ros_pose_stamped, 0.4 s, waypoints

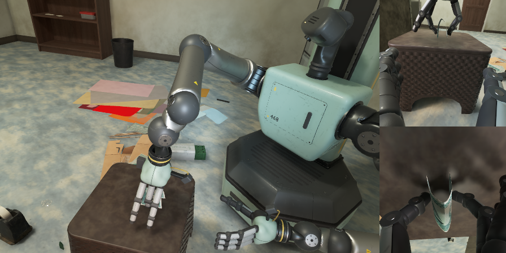R 627 -66 299, 8 -8 -99, 73 69 1, 30, tips 0 -28 144, 23 88 140, 0 20 146, -23 91 138. L 475 84 267, 69 -72 -1, -72 -69 0, 126, tips 0 76 145, 23 -74 147, 0 -74 147, -23 -74 147. Camera 857 370 841, -53 -68 -51, -81 57 8
right_pose: {position: {x: 0.6273, y: -0.0657, z: 0.2992}, orientation: {x: 0.396, y: 0.916, z: -0.020, w: 0.054}}
right_gripper: {position: 0.0300}
right_thumb: {thumb_x: 0.0000, thumb_y: -0.0277, thumb_z: 0.1442}
right_index: {index_x: 0.0230, index_y: 0.0884, index_z: 0.1398}
right_middle: {middle_x: 0.0000, middle_y: 0.0200, middle_z: 0.1455}
right_ring: {ring_x: -0.0230, ring_y: 0.0910, ring_z: 0.1381}
left_pose: {position: {x: 0.4752, y: 0.0835, z: 0.2666}, orientation: {x: 0.654, y: -0.277, z: 0.647, w: 0.278}}
left_gripper: {position: 0.1261}
left_thumb: {thumb_x: 0.0000, thumb_y: 0.0757, thumb_z: 0.1449}
left_index: {index_x: 0.0230, index_y: -0.0741, index_z: 0.1465}
left_middle: {middle_x: 0.0000, middle_y: -0.0741, middle_z: 0.1465}
left_ring: {ring_x: -0.0230, ring_y: -0.0741, ring_z: 0.1465}

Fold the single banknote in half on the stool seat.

right_pose: {position: {x: 0.6272, y: -0.0664, z: 0.3018}, orientation: {x: 0.397, y: 0.918, z: -0.009, w: 0.021}}
right_gripper: {position: 0.0308}
right_thumb: {thumb_x: 0.0000, thumb_y: -0.0278, thumb_z: 0.1434}
right_index: {index_x: 0.0230, index_y: 0.0972, index_z: 0.1339}
right_middle: {middle_x: 0.0000, middle_y: 0.0206, middle_z: 0.1460}
right_ring: {ring_x: -0.0230, ring_y: 0.0968, ring_z: 0.1337}
left_pose: {position: {x: 0.4752, y: 0.0834, z: 0.2667}, orientation: {x: 0.654, y: -0.277, z: 0.647, w: 0.277}}
